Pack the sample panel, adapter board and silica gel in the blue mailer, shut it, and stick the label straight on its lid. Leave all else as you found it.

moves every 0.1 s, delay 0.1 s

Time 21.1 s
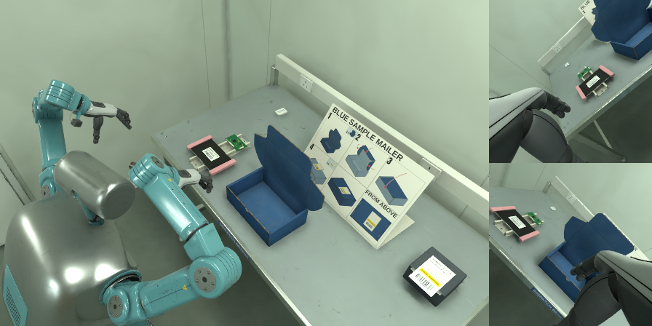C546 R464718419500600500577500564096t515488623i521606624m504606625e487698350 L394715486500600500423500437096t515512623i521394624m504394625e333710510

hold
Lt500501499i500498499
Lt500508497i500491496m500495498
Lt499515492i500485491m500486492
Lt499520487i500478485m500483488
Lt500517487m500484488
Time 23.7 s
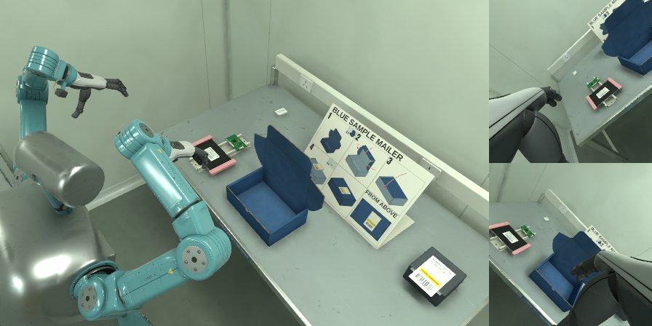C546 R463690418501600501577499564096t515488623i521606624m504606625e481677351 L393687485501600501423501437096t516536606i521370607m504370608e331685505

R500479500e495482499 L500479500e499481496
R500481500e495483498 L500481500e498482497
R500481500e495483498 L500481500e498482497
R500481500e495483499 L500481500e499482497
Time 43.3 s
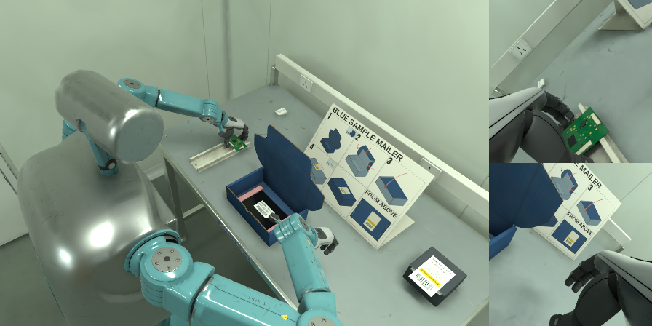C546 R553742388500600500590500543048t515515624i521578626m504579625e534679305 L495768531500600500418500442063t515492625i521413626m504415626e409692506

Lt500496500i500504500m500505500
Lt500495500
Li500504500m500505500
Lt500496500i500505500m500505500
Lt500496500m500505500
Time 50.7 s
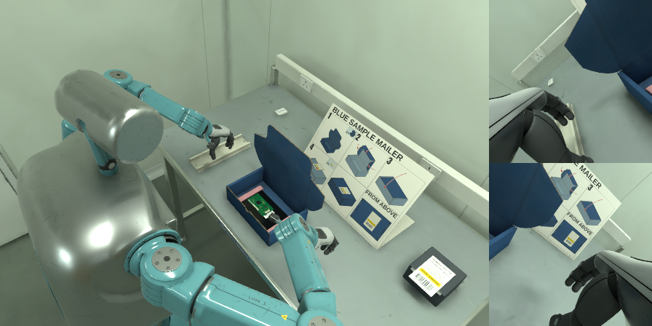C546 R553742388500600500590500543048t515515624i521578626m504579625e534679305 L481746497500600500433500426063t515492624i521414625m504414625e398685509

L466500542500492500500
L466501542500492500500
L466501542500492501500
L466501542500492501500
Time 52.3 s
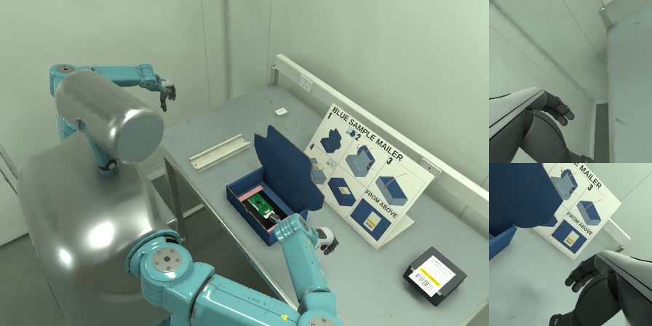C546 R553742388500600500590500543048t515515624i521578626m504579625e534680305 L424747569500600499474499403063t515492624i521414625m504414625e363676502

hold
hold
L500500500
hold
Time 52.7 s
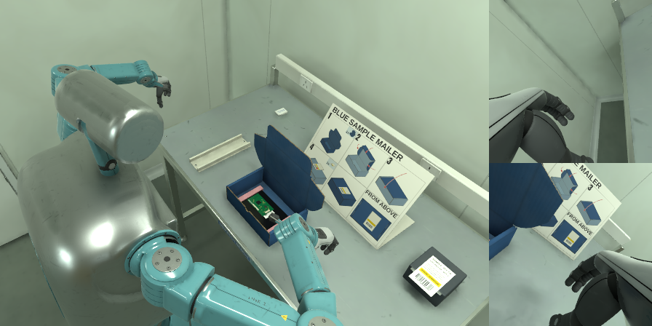C546 R553742388500600500590500543048t515515624i521578626m504579625e534680305 L420747574500600500478500402063t515492624i521414625m504414625e364676502

B499502498
B499506490
B498511479
B497517469
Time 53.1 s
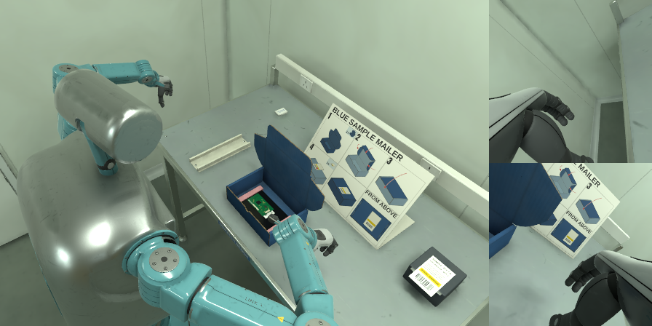C546 R552742386500600500591500541048t515515624i521578626m504579625e532680304 L423747575500600500476500403063t515492624i521414625m504414625e365676504

B496523460
B495529450
B495533442
B495536436
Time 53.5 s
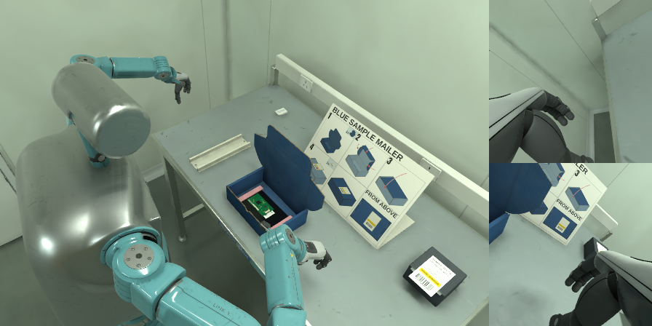C546 R545742376500600500596500528048t515515624i521578626m504579625e516680298 L442747581500600500463500407063t515492624i521414625m504414625e374676516

B494539431
B494542427
B494543424
B494543423
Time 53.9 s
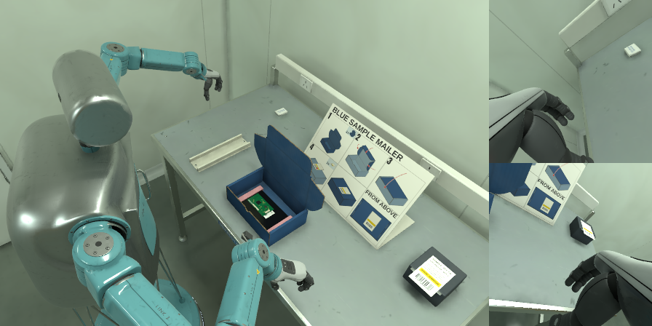C546 R530742362500600500600500506048t515515624i521578626m504579625e486680292 L475747585500600500443500418063t515492624i521414625m504414625e393676536

B494543424
B494542426
B495540429
B495537434
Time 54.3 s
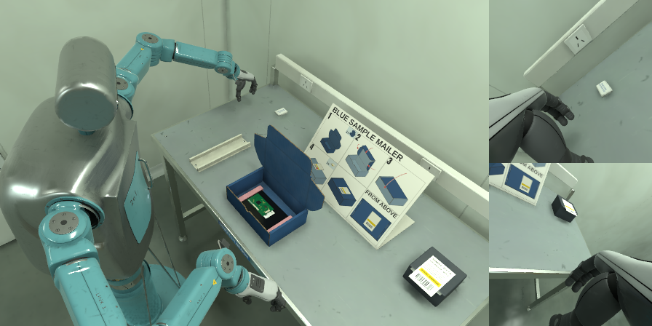C546 R511742351500600500598500483048t515515624i521578626m504579625e451680294 L510747580500600500426500433063t515492624i521414625m504414625e419676552

B495534441
B495530448
B496524456
B497519466
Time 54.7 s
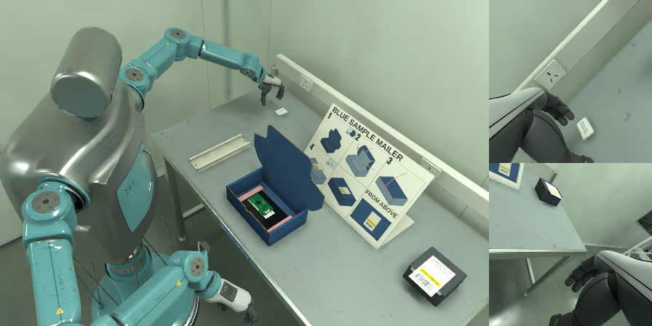C546 R496742346500600500594500465048t515515624i521578626m504579625e425680301 L535747572500600500415500447063t515492624i521414625m504414625e443676560

B498513476
B498508486
hold
hold
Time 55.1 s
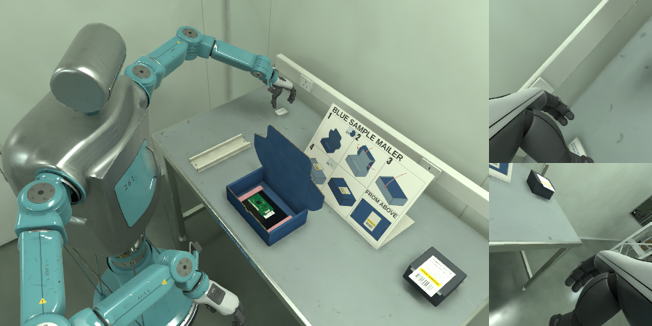C546 R490742345500600500591500459048t515515624i521578626m504579625e415680305 L544747567500600500412500453063t515492624i521414625m504414625e453676562

hold
hold
hold
L500506507
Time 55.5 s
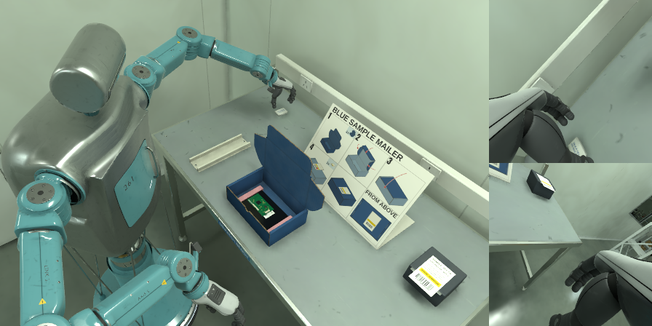C546 R490742345500600500591500459048t515515624i521578626m504579625e415680305 L544747567500600500412500453063t515492624i521414625m504414625e453676562

L501513514500499500500
L502519519500498500500
L503521522500498500500
L502522524500498500500
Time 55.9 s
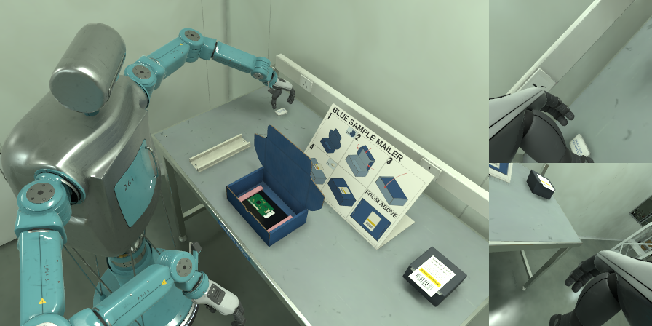C546 R490742345500600500591500459048t515515624i521578626m504579625e415680305 L544753574500600500413500451063t515492624i521414625m504414625e454678562

L502523524500498500500
L502524521501498500500
L502525516
L501523510
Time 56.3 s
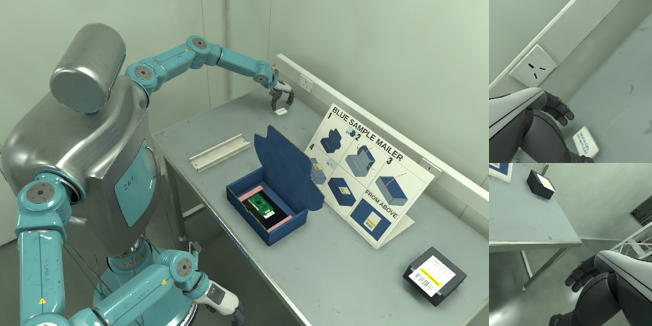C546 R490742345500600500591500459048t515515624i521578626m504579625e415680305 L545763583500600500414500449063t515492624i521414625m504414625e460683558

L500519505500499499500
L500514502
L500510500
hold
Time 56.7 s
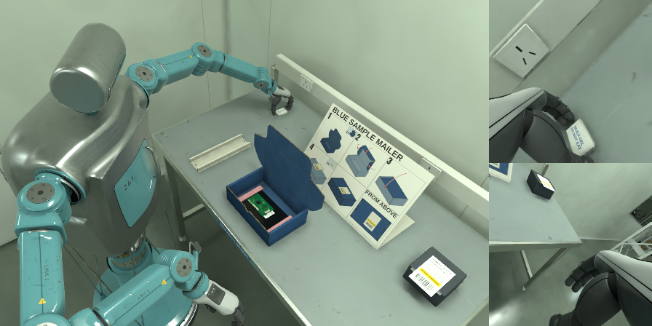C546 R490742345500600500591500459048t515515624i521578626m504579625e415680305 L545771585500600500414500448063t515492624i521414625m504414625e463688555

hold
L500501500
Lt500501500
Lt500497500i500503500m500503500
Lt500495500i500505500m500505500
Li500505500
Lt500495500i500505500m500505500
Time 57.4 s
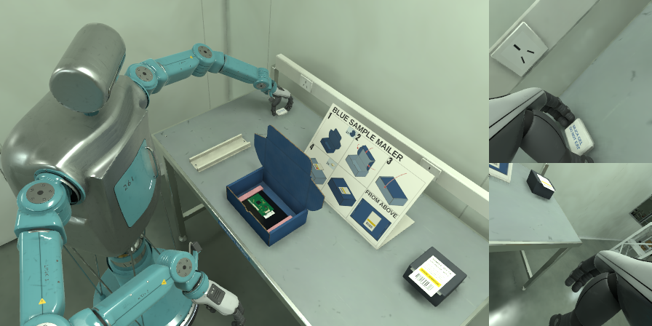C546 R490742345500600500591500459048t515515624i521578626m504579625e415680305 L545771585500600500414500448059t515491624i521417625m504417625e463689555

Lt500495500i500505500m500505500
Li500505500
Lt500495500i500505500m500504500
Li500505500m500504500
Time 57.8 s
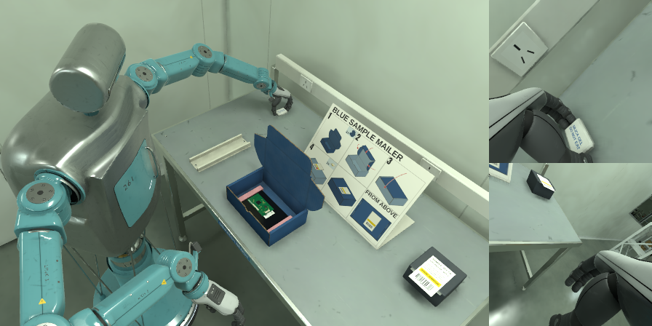C546 R490742345500600500591500459048t515515624i521578626m504579625e415680305 L545771585500600500414500448050t515487624i521423625m504422625e463689555

Lt500495500i500505500m500504500
Lt500499500i501500500m500499500
Lt500495500i500502500m500499500
Lt500492499i500503499m500501499
hold
L500502500i500505499m500503500
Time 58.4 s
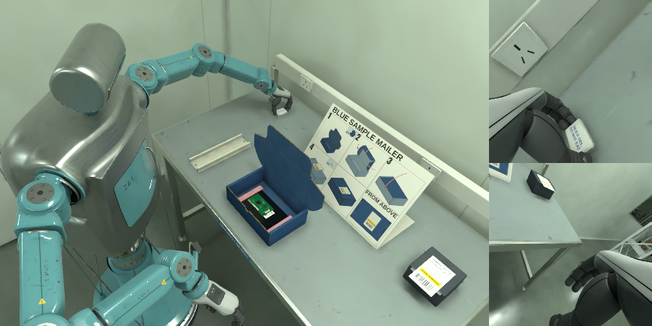C546 R490742345500600500591500459048t515515624i521578626m504579625e415680305 L545771585500600500414500448047t515486624i521425625m504424625e463689555

hold
L501499500
L500494500
L500486497500501500500
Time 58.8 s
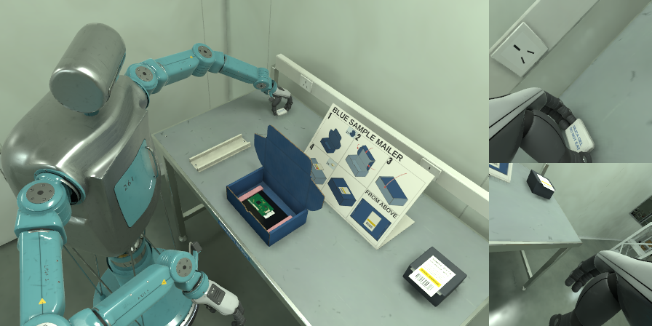C546 R490742345500600500591500459048t515515624i521578626m504579625e415680305 L546771585500600500414500448046t515486624i521425625m504424625e463689555

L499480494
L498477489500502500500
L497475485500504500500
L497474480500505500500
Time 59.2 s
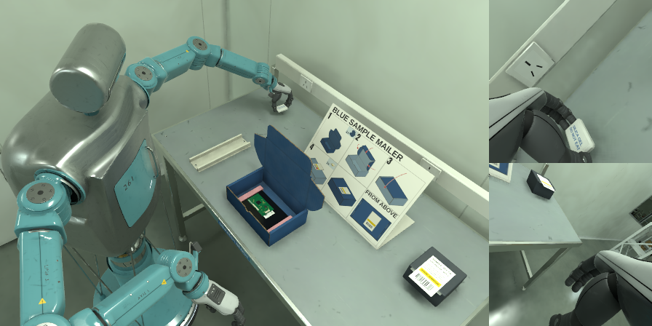C546 R490742345500600500591500459048t515515624i521578626m504579625e415680305 L545762581500600500413500451046t515486624i521425625m504424625e460684558

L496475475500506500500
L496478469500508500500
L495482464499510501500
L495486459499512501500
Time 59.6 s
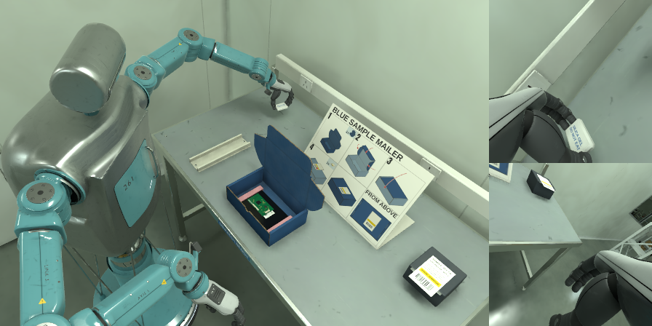C546 R490742345500600500591500459048t515515624i521578626m504579625e415680305 L543752570500600501408501460046t515486624i521425625m504424625e453678562

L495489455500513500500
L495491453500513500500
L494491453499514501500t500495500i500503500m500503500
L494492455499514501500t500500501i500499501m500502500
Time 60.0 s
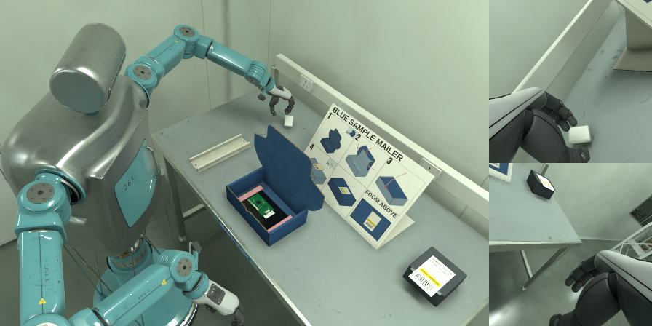C546 R490742345500600500591500459048t515515624i521578626m504579625e415680305 L541747550500600501402500478037t515480624i521429624m504426625e450676564

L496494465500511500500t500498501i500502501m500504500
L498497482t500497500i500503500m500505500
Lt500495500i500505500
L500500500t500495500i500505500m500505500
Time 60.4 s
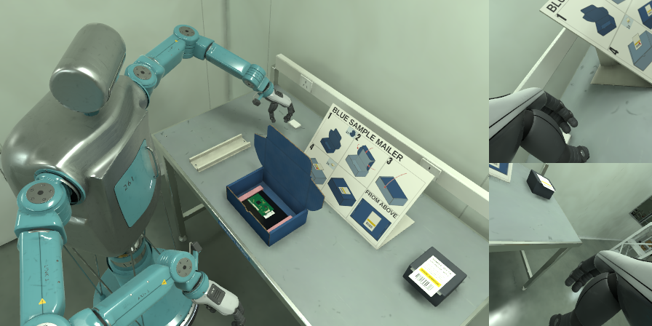C546 R490742345500600500591500459048t515515624i521578626m504579625e415680305 L539745538500600501400500491031t515477624i521432625m504431625e450675564

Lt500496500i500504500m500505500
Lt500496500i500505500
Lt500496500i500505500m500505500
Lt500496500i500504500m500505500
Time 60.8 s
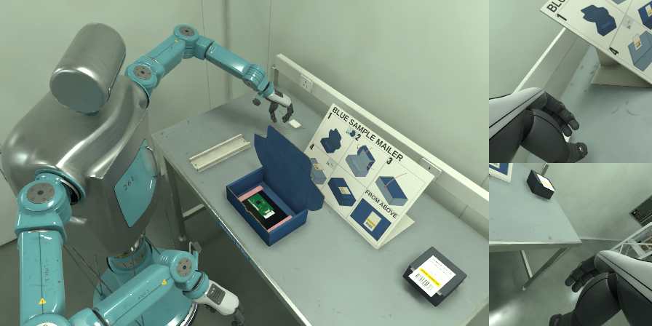C546 R490742345500600500591500459048t515515624i521578626m504579625e415680305 L539745538500600500400500490020t516472624i521437625m504436625e450675564

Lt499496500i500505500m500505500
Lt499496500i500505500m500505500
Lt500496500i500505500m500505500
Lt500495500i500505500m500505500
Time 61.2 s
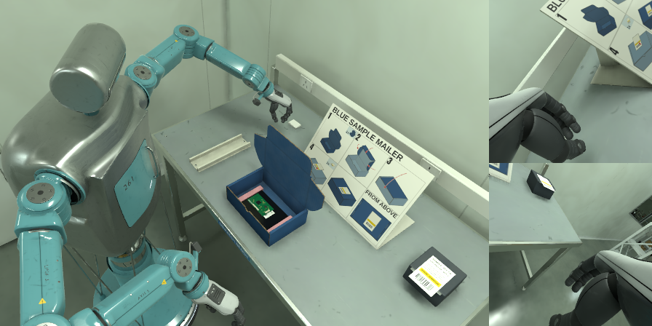C546 R490742345500600500591500459048t515515624i521578626m504579625e415680305 L539745538500600500400500490010t515467624i521443625m504442625e450675564

Lt500495500i500505500m500505500
Lt500499500i500502500m500499500
L502502504500497500500t500507500i500490500m500490500
L506504508500493500500t500513500i500483500m500485500
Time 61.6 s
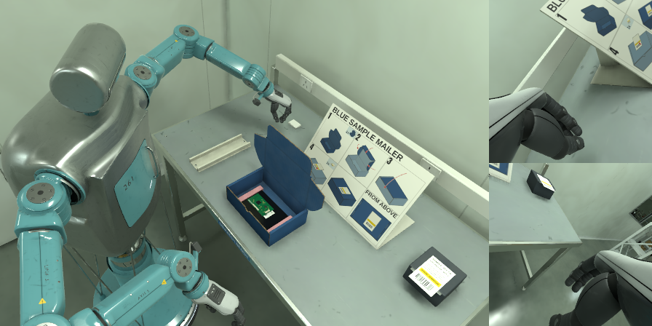C546 R490742345500600500591500459048t515515624i521578626m504579625e415680305 L539745539500600500401500490002t515463624i521447626m504446625e450675564

L510507513500490500500t500517500i500480500m500482500
L513508516500487500500t500516500i500482500m500483500
L515509519500485500500
L516510520501484500500
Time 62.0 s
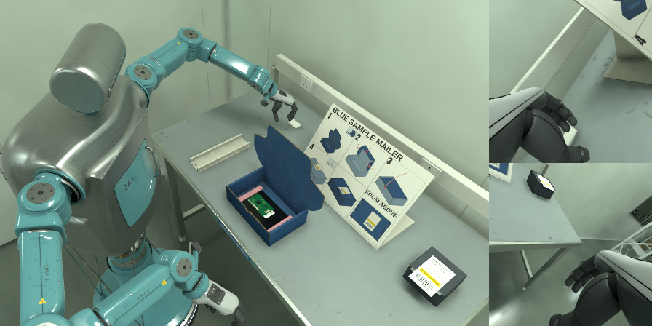C546 R490742345500600500591500459048t515515624i521578626m504579625e415680305 L544748544500600500404500474041t515481625i521425626m504425625e453677562

L516510520501483500500
L515510520500483499500
L515510520500484499500
L516510520501484500500
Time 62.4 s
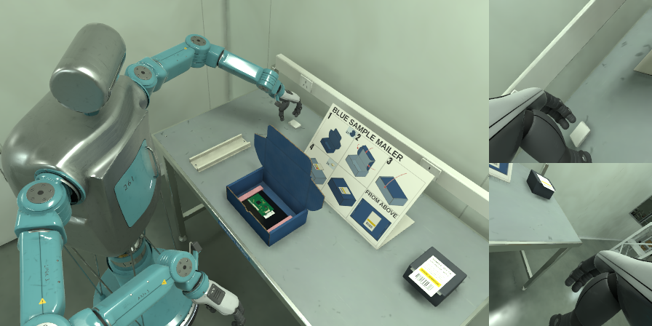C546 R490742345500600500591500459048t515515624i521578626m504579625e415680305 L550753553500600500413500451048t515485624i521421626m504421625e460682558

L516510519501484500500
L515509518500485500500
L512508516500487500500
L510506513501489499500
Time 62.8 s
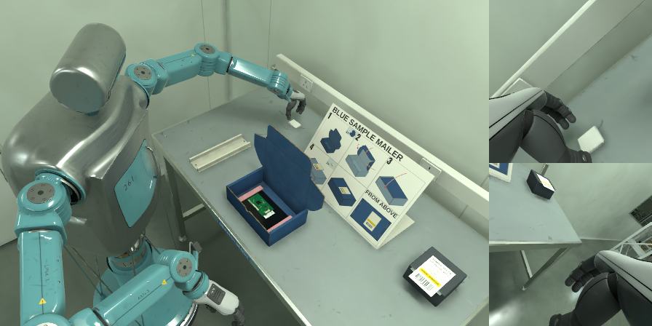C546 R490742345500600500591500459048t515515624i521578626m504579625e415680305 L557757561499600500427499432048t515485624i521421626m504421625e468686552

L507504509501493499500
hold
hold
hold
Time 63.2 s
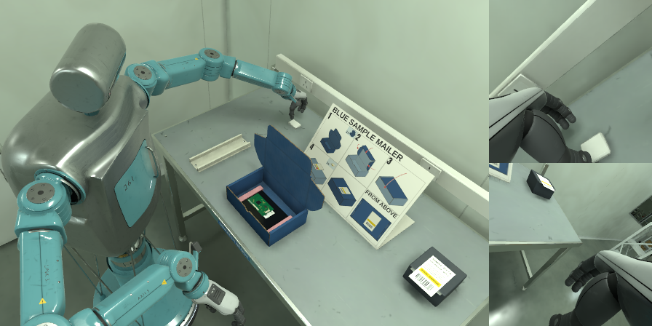C546 R490742345500600500591500459048t515515624i521578626m504579625e415680305 L559758564500600500433500426048t515485624i521421626m504421625e472689548

L499506500500504500500
L498512499500508500500
L497518499500510500500
L497522499500509500500
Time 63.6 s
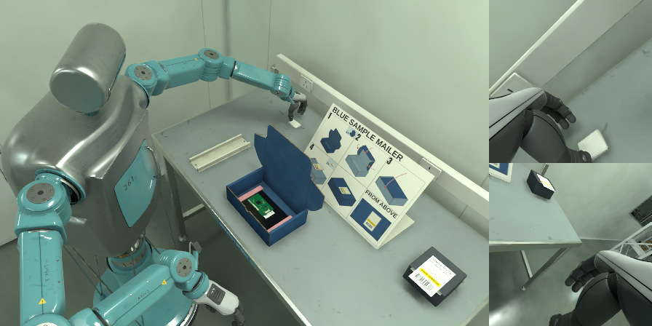C546 R490742345500600500591500459048t515515624i521578626m504579625e415680305 L559762564500600500427500432048t515485624i521421626m504421625e471689548

L499521500500505500500
L500518500500502500500
L500514500
L500509500
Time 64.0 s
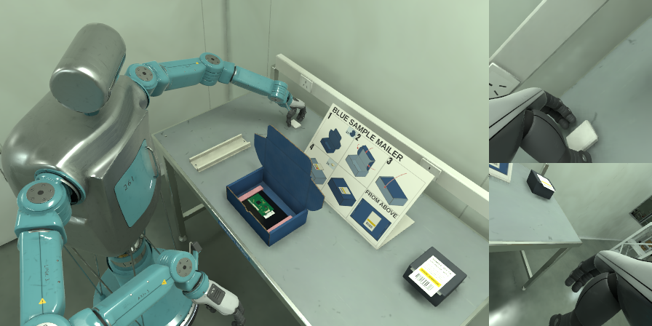C546 R490742345500600500591500459048t515515624i521578626m504579625e415680305 L558770564500600500423500437048t515485624i521421626m504421625e472693547

L500504500
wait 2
L499501500t500493500i500505500m500505500
L499500500
Li500505500m500505500
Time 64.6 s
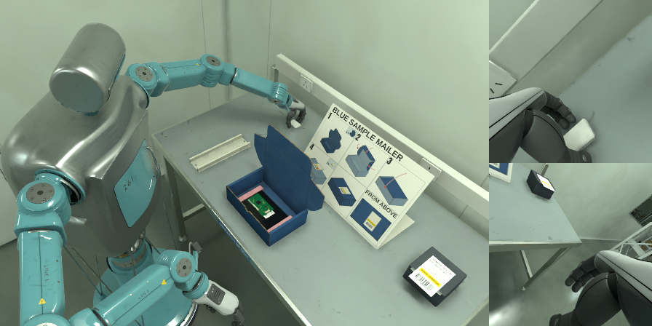C546 R490742345500600500591500459048t515515624i521578626m504579625e415680305 L558771564500600500423500437047t515484625i521422626m504422625e472694546

Lt500495500i500506500m500505500
Lt500496500i500506500m500505500
Lt500496500i500506500m500505500
Lt500501500i500503500m500502500
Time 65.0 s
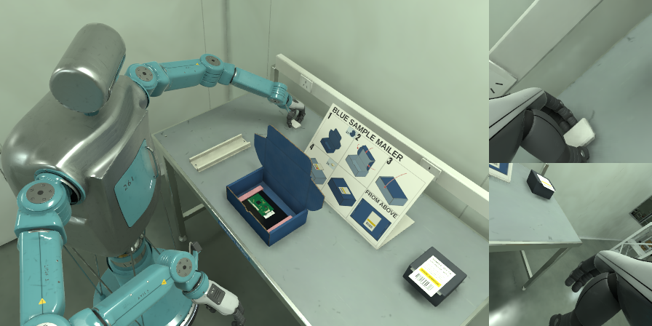C546 R490742345500600500591500459048t515515624i521578626m504579625e415680305 L558771564500600500423500437034t515478625i521429626m504429625e472694546

Lt500496499i500503499
L500500500t500492498i500504498m500501499
L500497500i500503499
L500492500i500504499m500502499
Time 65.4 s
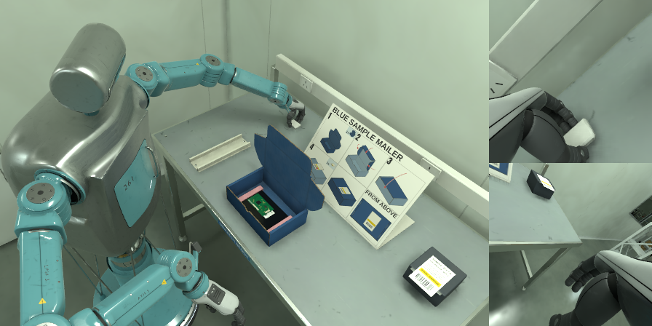C546 R490742345500600500591500459048t515515624i521578626m504579625e415680305 L558771564500600500423500437032t515477624i521431625m504430625e472694546

L499486498500501500500t501493499e497489507
L498482495i500506499
L496478492500502500500
L494475488500503500500
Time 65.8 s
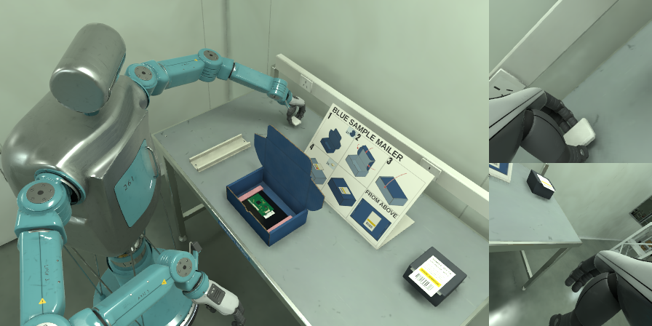C546 R490742345500600500591500459048t515515624i521578626m504579625e415680305 L558765562500600500422500438031t515476624i522431625m504430625e470690549

L492473485500504500500
L490474481499505500500
L486478476499506500500
L483482472500508501500
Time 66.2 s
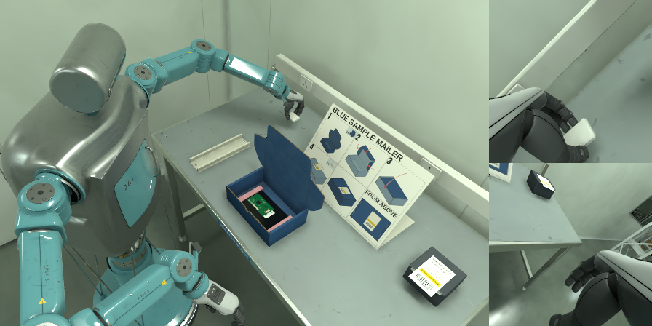C546 R490742345500600500591500459048t515515624i521578626m504579625e415680305 L554754555501600500418501443031t515477624i522431625m504430625e465685555

L481485468500509501500
L480487465499509500500
L479489466499510500500
L480490467500510501500
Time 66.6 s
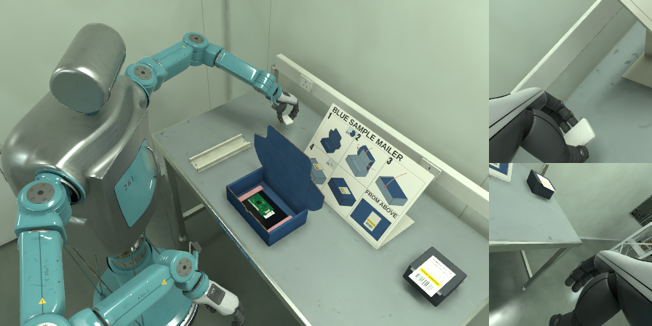C546 R490742345500600500591500459048t515515624i521578626m504579625e415680305 L545747541501600500411501454031t515477624i522431625m504430625e459680559

L483492472500508501500
L487494478499506501500
L493496488
hold
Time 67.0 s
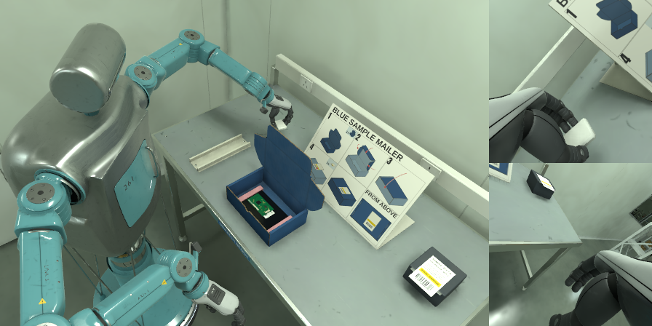C546 R490742345500600500591500459048t515515624i521578626m504579625e415680305 L538744531500600500407500464031t515477624i522431625m504430625e455678561

L500500499
hold
hold
B501497505
B502492515
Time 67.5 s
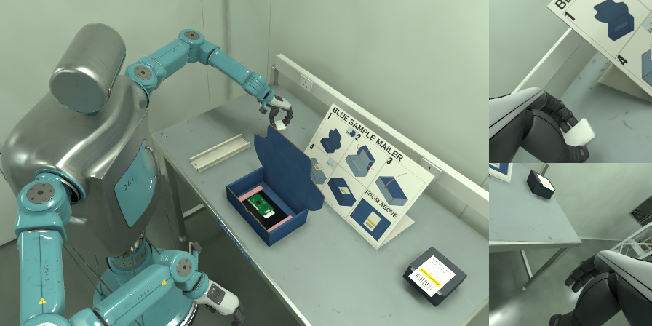C546 R490742345500600500591500460048t515515624i521578626m504579625e415680305 L538744530500600500407500464031t515477624i522431625m504430625e455678561

B503486526
B504481536
B506476545
B508471553
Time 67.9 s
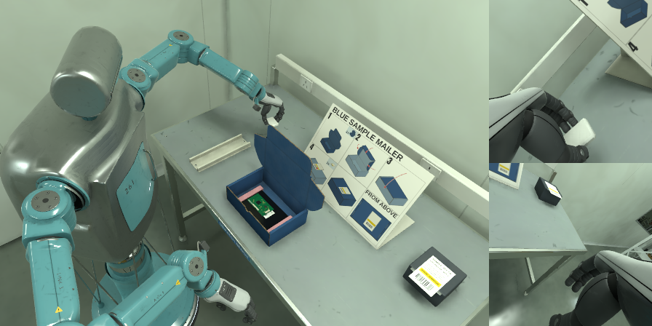C546 R498742347500600500595500468048t515515624i521578626m504579625e425680301 L529744536500600500410500455031t515477624i522431625m504430625e446678560

B509467560
B509464566
B510462570
B511461574
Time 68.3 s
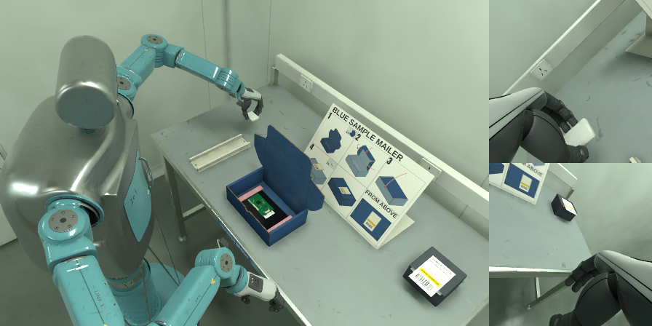C546 R515742353500600500599500487048t515515624i521578626m504579625e450680295 L508744545500600500421500439031t515477624i522431625m504430625e423678553

B512459577
B512459577
B512459576
B511461574
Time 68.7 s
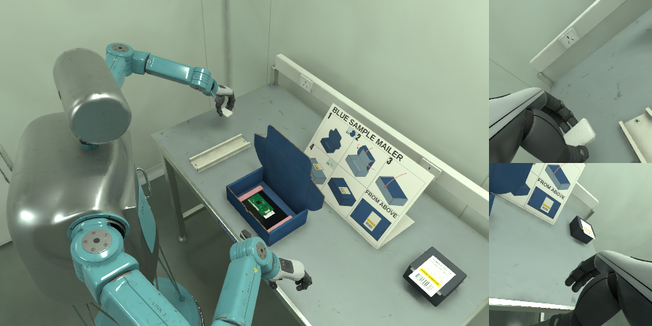C546 R533742366500600500599500511048t515515624i521578626m504579625e484680293 L481743551500600500437500422031t515477624i522431625m504430625e397678538

B510463570
B509465565
B508468559
B507473551
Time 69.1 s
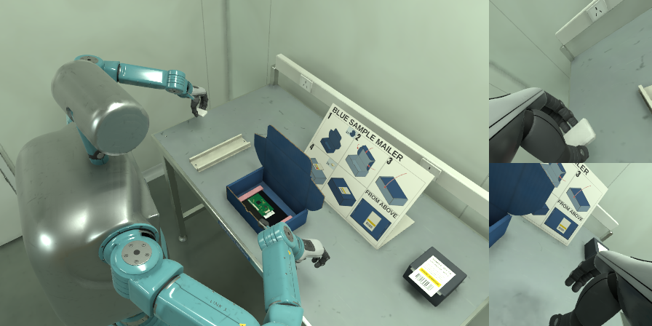C546 R546742381500600500595500532048t515515624i521578626m504579625e515680300 L456744550500600500456500410031t515477624i522431625m504430625e376678519

B506477543
B505482534
B503487524
B502493513
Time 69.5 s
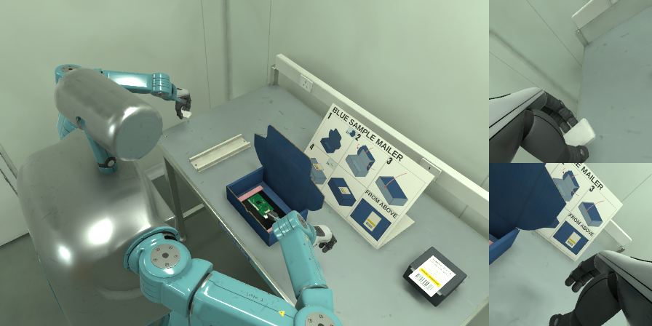C546 R553742390500600500590500543048t515515624i521578626m504579625e533680307 L442744547500600500467500406031t515477624i522431625m504430625e366678505

hold
hold
hold
hold
